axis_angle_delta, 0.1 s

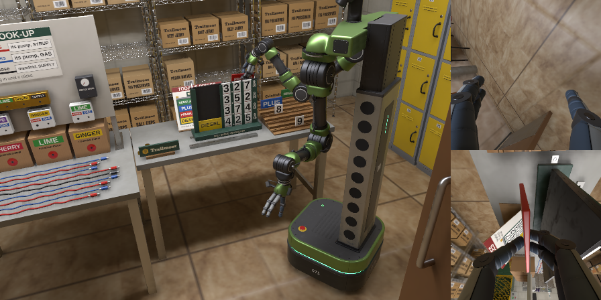R 701 -75 1040, 30 37 -88, -86 51 -7, 1, tips 0 -10 145, 12 9 147, -12 8 147. L 86 562 693, 1 59 -81, -2 -81 -59, 126, tips 0 75 145, 12 -74 147, -12 -74 147. Base. Camera -593 1667 1760, 56 -66 -49, -78 -62 -6

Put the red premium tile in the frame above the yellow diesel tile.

right position: 1.5 6.6 4.8; rotation: -0.38 -0.19 -0.91 0.3; gripper: 0.0; thumb: 0.0 0.8 -0.4; index: 0.0 -0.5 -0.3; middle: 0.0 -0.8 -0.3
left position: 0.0 0.0 0.0
